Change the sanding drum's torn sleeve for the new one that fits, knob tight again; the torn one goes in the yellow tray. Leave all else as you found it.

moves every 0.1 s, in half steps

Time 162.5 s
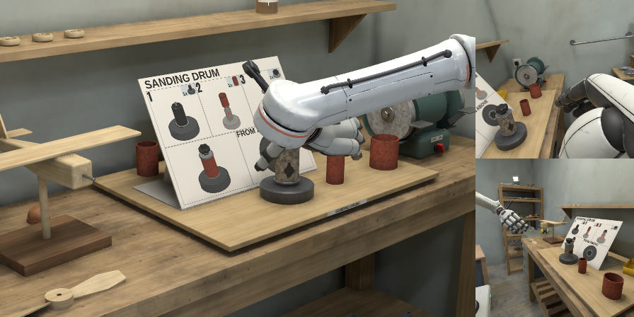C518 R526606598476567570585480548136t521485675i530648677m506649678r482650673l460647646e615560557

R502498500
R502496500
R501486502e500488500
R503474503e500472500
R503462503e500460500
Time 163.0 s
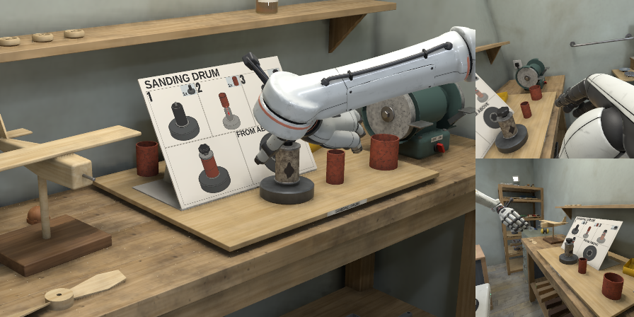C518 R526602598476567570585480548136t521485675i530648677m506649678r482650673l460647646e616558557

R502454500e500458500
R502448500e500458500
R502450500e500458500
R501456502e500458500
R501458502e500458500
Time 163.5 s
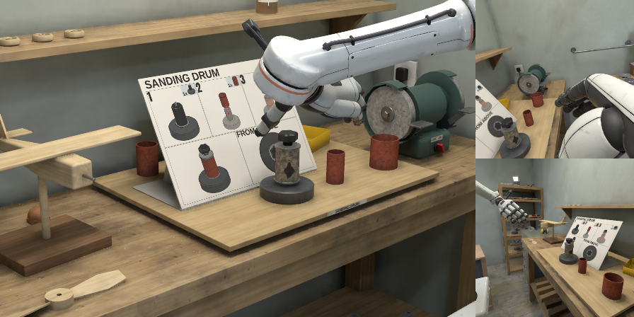C518 R526590598476567570585480548136t521485675i530648677m506649678r482650673l460647646e616546557

R504458501e500458500
R504454501e502458500
R502456500e500458500
R501460502e500458500
R501458502e500458500
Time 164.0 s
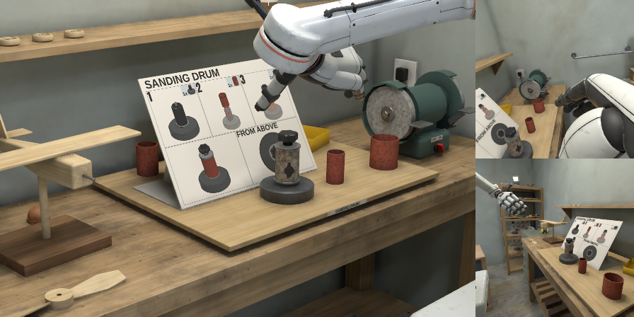C518 R526579598476567570585480548136t521485675i530648677m506649678r482650673l460647646e616534557

R503458503e500460500
R504460501e500460500
R502460500e500460500
R502464500e500460500
R501474502e498462500
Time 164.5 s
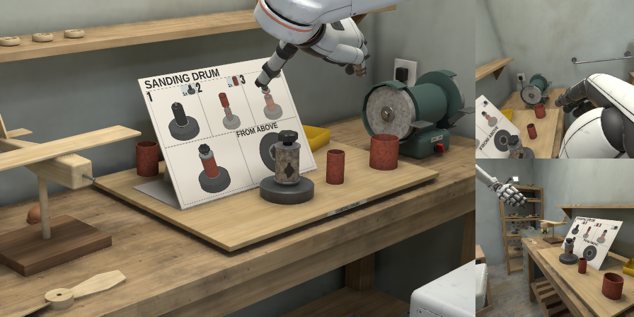C518 R526568598476567570585480548136t521485675i530648677m506649678r482650673l460647646e616523557

R501486502e498478500
hold
hold
hold
R504498501
hold
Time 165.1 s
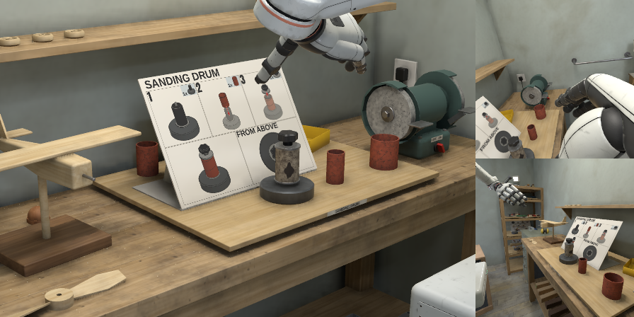C518 R526566598476567570585480548136t521485675i530648677m506649678r482650673l460647646e615520557

B505502500
B517506500
B532511500
B544516500
B549518500
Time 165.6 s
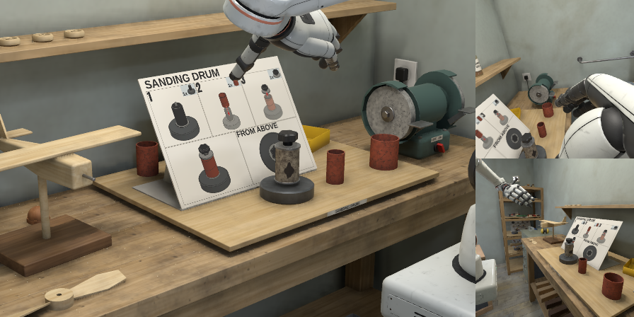C518 R512566606476567570585480548136t521485675i530648677m506649678r482650673l460647646e604520564

B549518500
B543515500
B532511500
B517506500
hold
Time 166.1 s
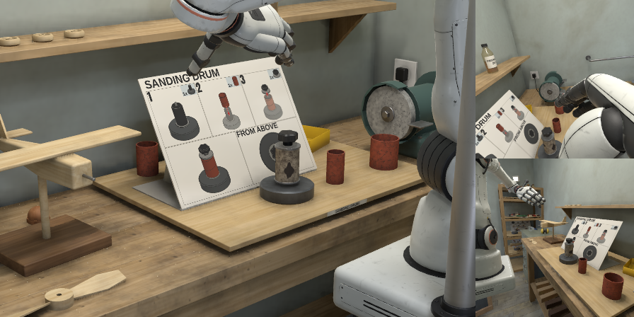C518 R495567615476567570585480548136t521484675i530648677m506649678r482650673l460647646e585520574

hold
hold
hold
hold
hold
hold
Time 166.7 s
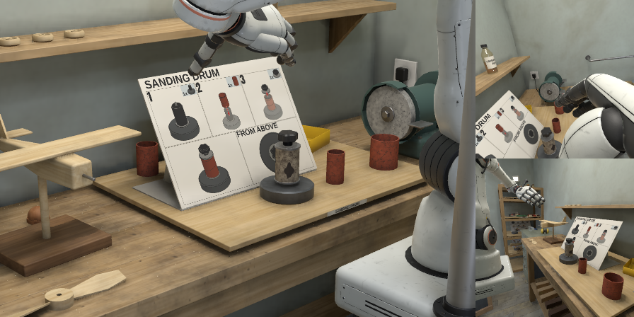C518 R496566614476567570585480548136t521484675i530648677m506649678r482650673l460647646e585520574

R505506520496500493500t500505501i500495501m500494500r500495500l500496502
R506512541489498485500t500511501i500489501m500489500r500489500l500492504
R510518565483496477500t500511501i500487501m500488500r500488500l500493504
R516520583479494470500t500512500i500489500m500488500r500488500
R525522597472492466500t500512500i500489500m500488500r500488500l501496502
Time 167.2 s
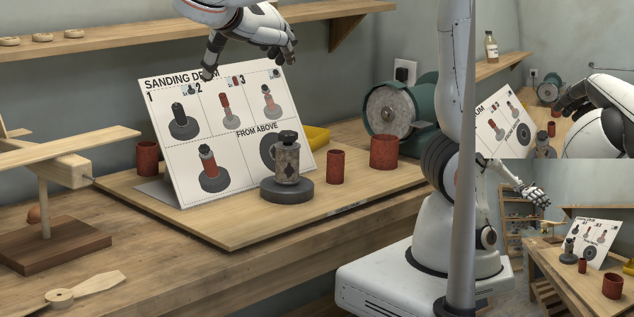C518 R499571627487578561580472553115t521498677i530634678m506635678r482636673l460639650e586520575

R531524605465490466500t500512500i500490500m500488500r500488500l501493503
R538526609462486470500t500513500i500489500m500488500r500488500l500492503
R543530606463484476500t500501500i500501500m500499500r500495500l500490504
R549534601463484484500t500507500i500497500m500499500r500496500l500490502
R552544596464484489500t500501500m500497500r500498500l500494501
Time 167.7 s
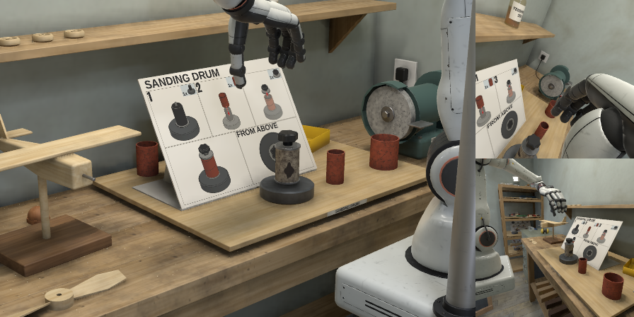C518 R510581654504596528564476573092t522511677i530624678m506624678r482622673l461626655e588520578

R552554588468484496500t500504500i500497500r500496500l500495500
R550564579473484501500t500502500i500496500m500495500
R545566565480486505500t500506500i500497500m500499500
R538564553486490507500t501516499i500492500m500497500
R529552538493492504500t500499500i500501500m500499500
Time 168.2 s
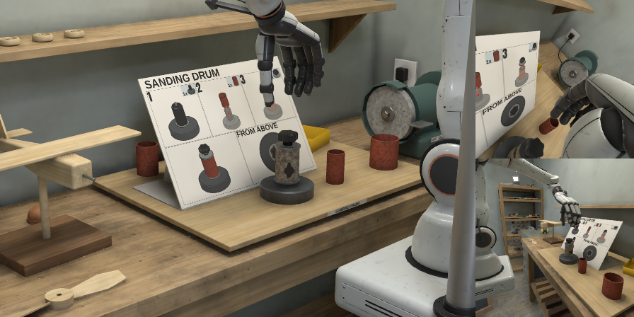C518 R522597672503600503554496584079t522518677i530618678m506618678r482618673l461621655e590520580

R520538526497494503500i500501500
R510518511t499492500i500502500
R504504501
hold
hold
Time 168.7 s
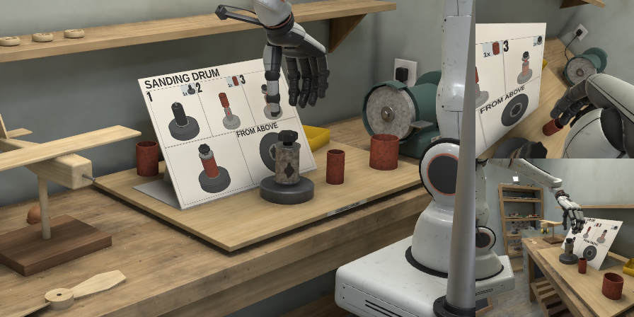C518 R525605676501600500551500586079t521516676i530617678m506617678r482618673l461621655e590520580

hold
hold
R502498500
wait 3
R502502499500522500500t500506500i500496500m500495500r500495500l500496500
R503506497500546500500
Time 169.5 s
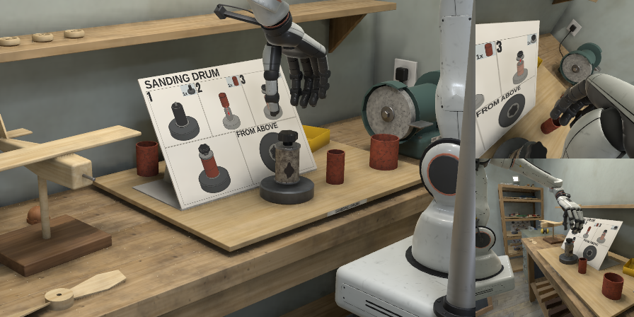C518 R525605676500600500561500579074t521519676i530615678m506614678r482615673l461618655e588520581

R501514496500566500500i500495500m500495500r500495500l500496500
R501520494498582500500t500504500i500495500m500495500r500495500l500496500
R501526494499588498500i500495500l500496500
R503528495499590498500t500505500m500498500l500497500
R503530495498590500500t500501500m500499500l500499500
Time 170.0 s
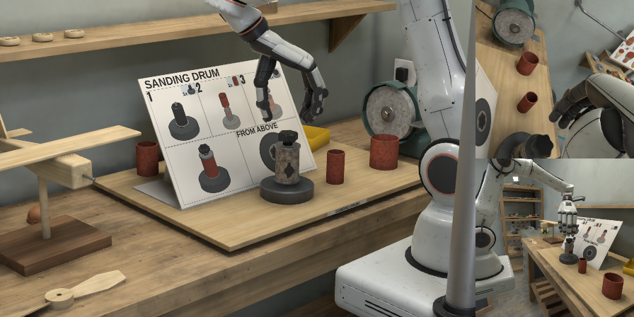C518 R525611675500600501599500512062t521526676i530609678m506609678r482609673l461613655e571526596

R505532497498590500500t500503500i500497500m500498500l500499500
R504532499496590499500t500499500i500499500m500499500
R504530499496590499500
R506524500498590500500m500501500
R506520500498586501500
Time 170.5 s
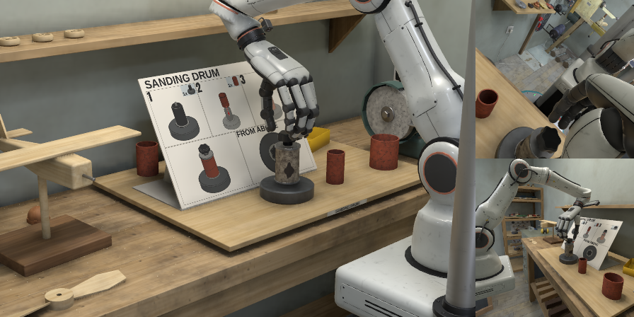C518 R526619674501600501575500433061t521525676i530607678m506608678r482609673l461612655e562535613

R504514499498572501500
R504508499500554502500
R503502497500530502500
hold
hold
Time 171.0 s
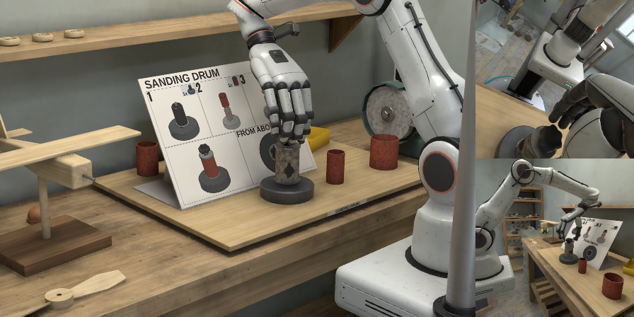C518 R526620674500600500548500412061t521525676i530607678m506608678r482609673l461612655e565537618

hold
R504500499t500505500i500493500m500494500r500494500l500495500
R506502500t500511500i500487500m500489500r500489500l500490500
R508502500t500511500i500486500m500488500r500488500l500489500
Rt500510500i500487499m500488500r500488500l500489500
R504500499t500509500i500499499m500498500r500495500l500489500
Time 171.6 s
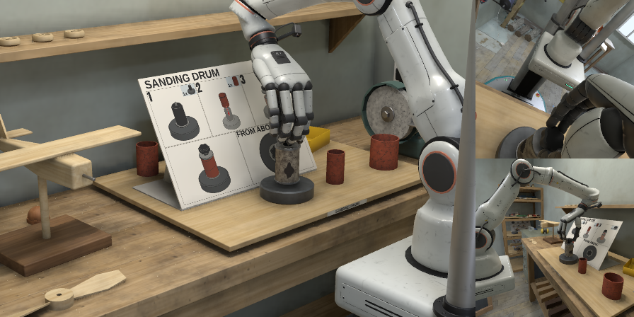C518 R527621674500600500548500412037t522536677i530595679m506596679r482595673l461599655e565536618

Rt500499500i500496499m500499499r500494500l500494500
Rt501508498i500491498m500497498r500496500l500496500
Rt502517494i499485496m500493497r500496500
Rt502523492i499483495m500492497
Rt502522493
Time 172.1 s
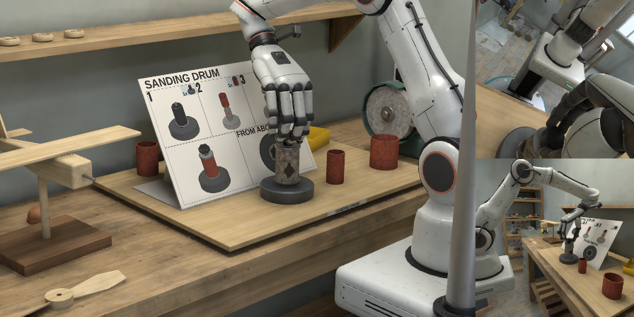C518 R527621674500600499548499413033t522540675i530593678m505595677r482589673l460592655e565537618

R502502500t502523494i499482496m501491498r500498500l500498500
R502508500502498500500i499482495
R502508500502484500500
R502508500500468500500
R501508502500458500500
R501508504502452500500
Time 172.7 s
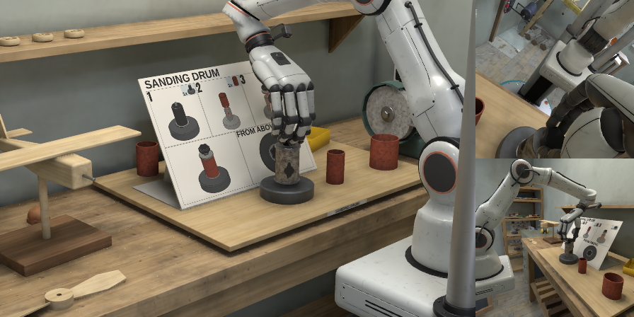C518 R527621674500600499561500421032t525540676i530593678m505594678r482587673l460590655e564536617

R500506502502450500500t497522494
R498504500500448498500
R496502499500438498500
R497500497500426500500t494519494m501490497
R497500497500414500500
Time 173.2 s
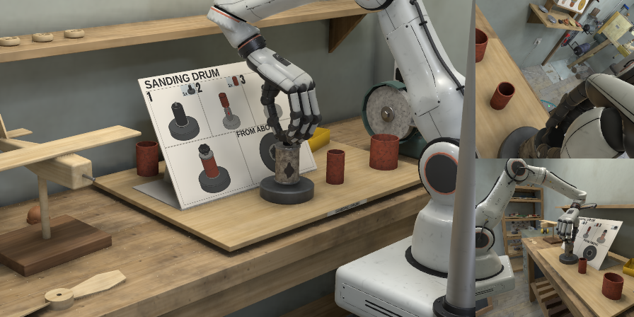C518 R527621675499600500593501462029t526542675i530591678m505596678r482587673l460590655e564532608

R497500495500404498500
R498500493500398498500
R498500491502398500500t496521494i499487496m501490496
R500500492502398500500
R502500490502398500500
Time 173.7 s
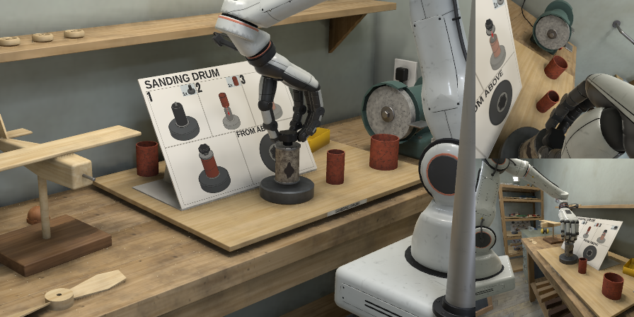C518 R525621675500600500580500560030t523541676i530589678m505595678r482587673l460590655e577523590

R504498491502398500500
R506498491502400500500
R506500491501406502500
R508500494501414502500
R510498494501426502500
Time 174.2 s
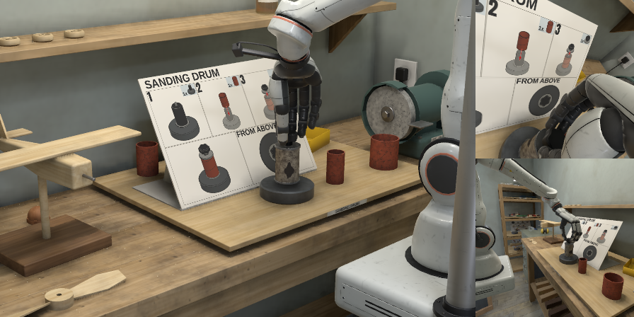C518 R524621673501600499502501600030t523541676i530589678m506595678r482587673l460590655e598520573

R509500496501438502500
R509500496501448502500
R509498498501456502500
R508498500501462502500t496521493
R508498500501464502500
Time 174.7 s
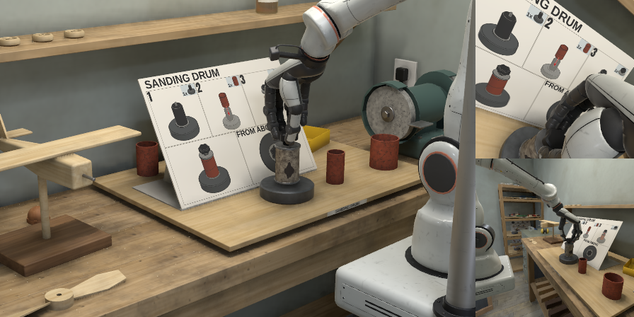C518 R524621672501600500454501589030t523541676i530589678m506596678r482587673l460590655e601521567

R508498502501466502500
R508498502500466502500
R508498502500464502500
R507498504501464502500
R507498504501460502500
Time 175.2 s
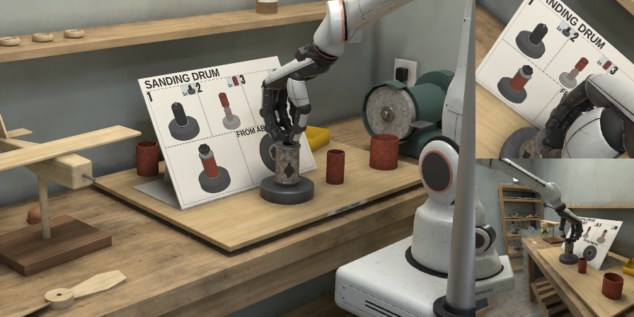C518 R525621671501600500427501569030t522541675i530589678m506596678r482587673l460590655e599520568

R507498504500458502500
R507496506500454502500
R507496506501448502500
R507496506501442502500
R506496508500434502500t496521494m501489496
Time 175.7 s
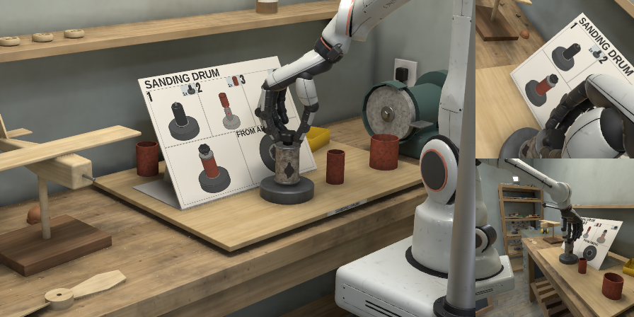C518 R526622670501600501404500528030t522541675i530589678m506596678r482587673l460590655e595520577

R506496510500426502500
R504496509500414502500
R504496509498408501500t502522494i499486496m500491497
R503498511498402501500
R501498511498402501500
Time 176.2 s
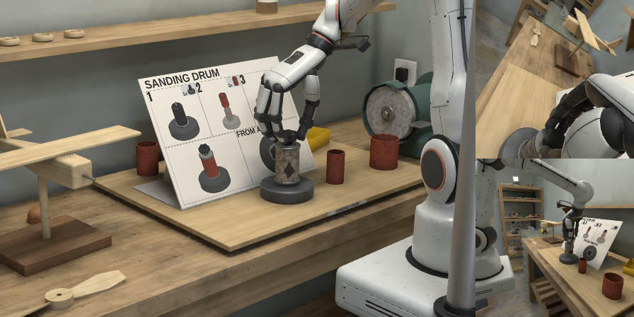C518 R528622671500600501410501457030t523541675i531589678m506596678r482587673l460590655e586524601

R500498508498420500500
R499498506498442500500t498521494
R497498505498468500500
hold
Rt496520494i498484495m501490497
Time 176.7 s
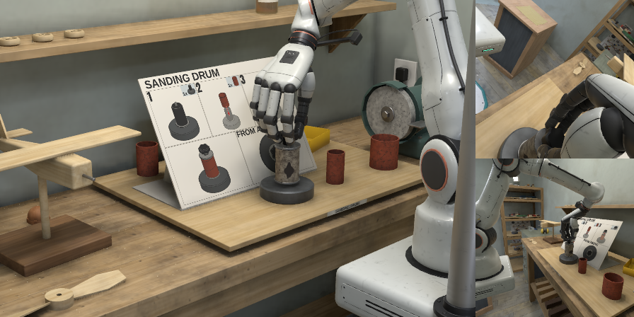C518 R528622672500600500447500415029t525542675i531590678m505596678r482587673l460590655e580529612

hold
R496498501t497515496i499488497m501493498
Rt499505499i500496499m500497499
R496496501t500499500i500501500m500501500r500501500l500501500
R496494501t500499500i500501500m500501500r500502500l500502500
R498494501500504500500t499499500i500502500m500502500r500503500l500503500
R498496500500522500500t499499500i500502500m500503500r500503500l500503500
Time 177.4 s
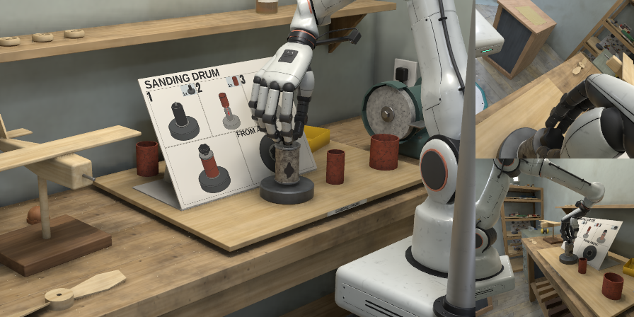C518 R528621672500600500446500416034t526539676i531593679m506597679r482588673l460591655e580529612

R499496498500546500500t498495500i499506500m500506500r500507500l500507500
R499496496500572500500t497490500i499511498m500506499r500512500l501513500
R500496494502590500500t496490500m500503499r500512500l500512500
R498496493501598502500t497495501i499504500r500508500
R497496495503596503500t499500501
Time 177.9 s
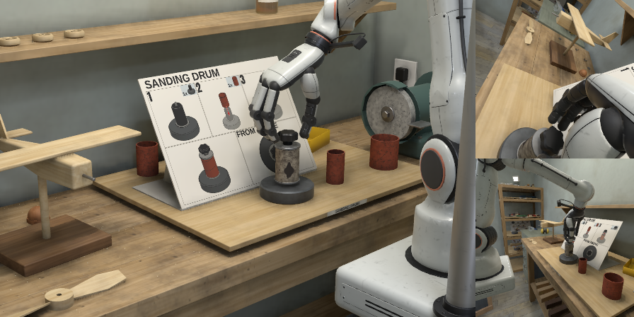C518 R527621672502600499408501462054t522529676i530605677m506604678r482602673l461605655e588522596

R499496496504588501500
R499496496504580501500t500501500i500499500
R499496498504572501500
R499498498504562501500l501500500
R499498498504554501500
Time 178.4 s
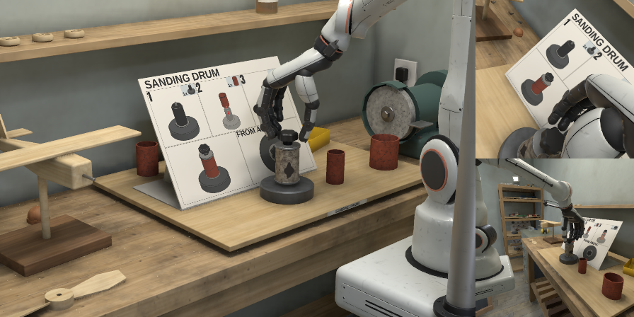C518 R526621672501600499410501544052t522530677i530603678m506604678r482604673l461606655e596520574

R498498500502550500500
R498498500502544499500
R498500500502540499500
R500498500502538499500
R500498500502536499500
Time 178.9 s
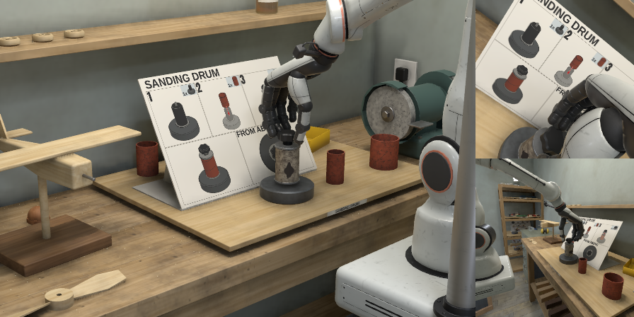C518 R526621672500600499436501577052t522530677i530603678m506604678r482604673l461606655e600520567

R498498500502534499500
R500500500500534498500
R500500500500536498500
R500500502500540498500
R500500502500546498500
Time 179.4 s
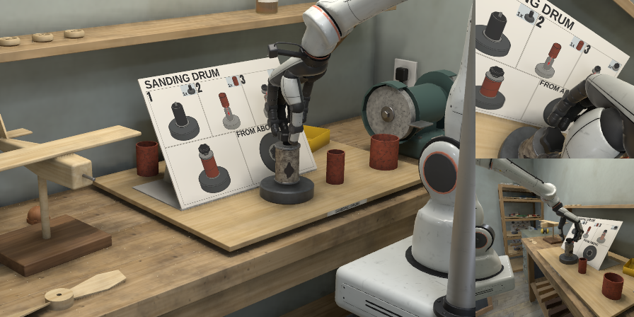C518 R525620672499600499467501594052t522530677i530603678m506604678r482604673l461606655e602521567

R501500504501552496500
R501498504501560496500
R501500504501572496500
R501500504501584496500
R500500506501592496500
